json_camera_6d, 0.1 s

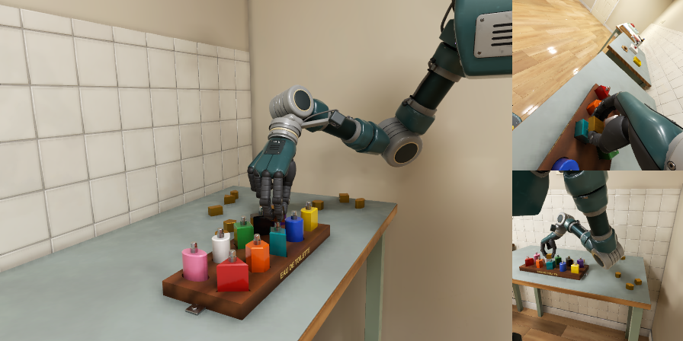R 45 77 709, 3 98 19, -45 18 -88, 20, tips 15 29 124, 23 64 125, 6 64 125, -10 43 56, -22 42 51. Base. Camera 316, -3 -98 -18
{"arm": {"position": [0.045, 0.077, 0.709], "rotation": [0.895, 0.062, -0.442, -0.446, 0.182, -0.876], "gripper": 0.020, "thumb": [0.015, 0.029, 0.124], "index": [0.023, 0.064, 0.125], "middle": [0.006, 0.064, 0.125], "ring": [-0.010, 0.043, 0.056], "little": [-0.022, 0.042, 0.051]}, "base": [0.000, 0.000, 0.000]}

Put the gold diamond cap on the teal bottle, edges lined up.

{"arm": {"position": [0.044, 0.081, 0.711], "rotation": [0.891, 0.060, -0.451, -0.453, 0.189, -0.871], "gripper": 0.005, "thumb": [0.016, 0.042, 0.121], "index": [0.023, 0.057, 0.123], "middle": [0.006, 0.058, 0.123], "ring": [-0.010, 0.043, 0.056], "little": [-0.021, 0.041, 0.052]}, "base": [0.000, 0.000, 0.000]}
